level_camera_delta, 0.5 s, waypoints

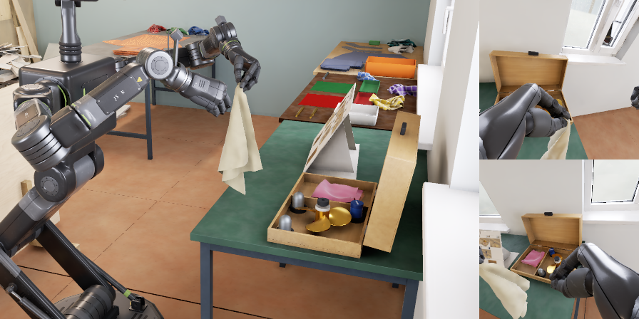R -47 366 1331, 20 71 68, 96 0 -28, 0, tips 14 40 125, 23 48 125, 6 50 125, -10 41 66, -21 39 59. L 13 367 1552, -20 68 -70, -96 0 27, 0, tips 15 -43 125, 26 -51 126, 8 -51 126, -10 -43 56, -22 -42 51. Base. Camera 1556, 1 36 93, 100 -2 0

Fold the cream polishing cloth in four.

R500500500t500503499i501502501m500500500l500500500 L500500500500500500500t502481492i494511495m497510494r500500500l501501501
